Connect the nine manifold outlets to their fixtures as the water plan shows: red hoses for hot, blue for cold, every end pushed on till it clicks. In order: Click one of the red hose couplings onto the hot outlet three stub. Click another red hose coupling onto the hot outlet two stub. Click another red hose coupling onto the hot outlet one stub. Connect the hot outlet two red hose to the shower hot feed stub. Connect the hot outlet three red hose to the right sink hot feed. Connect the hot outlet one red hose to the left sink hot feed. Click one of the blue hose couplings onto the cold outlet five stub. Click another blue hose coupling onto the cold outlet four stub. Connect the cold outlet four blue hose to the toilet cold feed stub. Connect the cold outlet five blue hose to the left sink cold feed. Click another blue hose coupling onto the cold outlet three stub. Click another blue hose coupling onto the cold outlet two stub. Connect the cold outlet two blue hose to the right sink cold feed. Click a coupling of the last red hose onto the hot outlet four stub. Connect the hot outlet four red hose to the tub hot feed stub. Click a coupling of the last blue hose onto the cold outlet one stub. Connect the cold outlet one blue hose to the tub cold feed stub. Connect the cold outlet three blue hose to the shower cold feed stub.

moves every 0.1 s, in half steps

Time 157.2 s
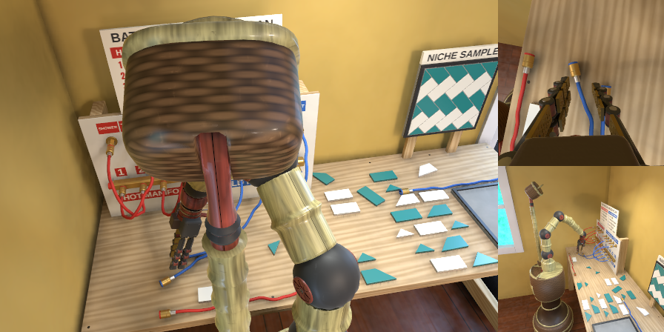C539 R436744449466593485462501592038e504610394

R475530471498458501500
R488520484498472501500
R498510491500484500500
R501502496
hold
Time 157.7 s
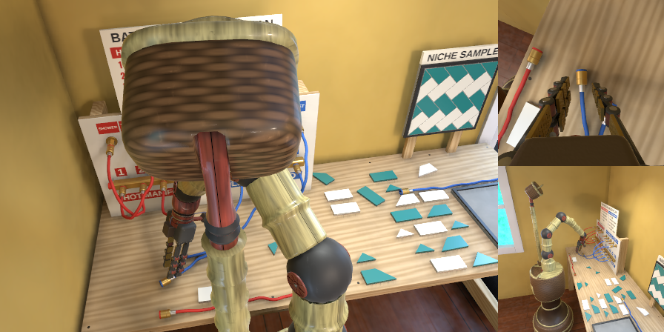C539 R432749445471593476442503581038e499614399

hold
hold
R497506497499502502500
R493516494498502501500
R490522491498502501500
R490522491498502501500
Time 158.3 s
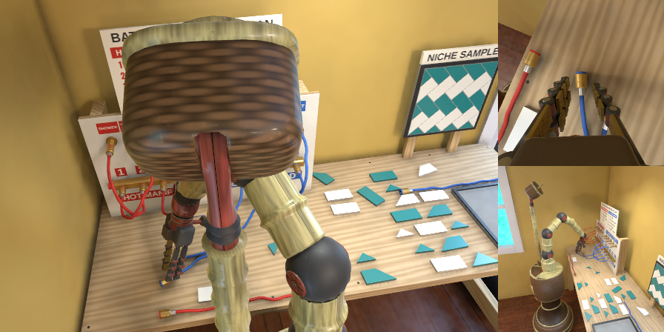C539 R431752444470592476443503582038e497616400

R492522492
R494520492
R496516493
R495512495
R499508496
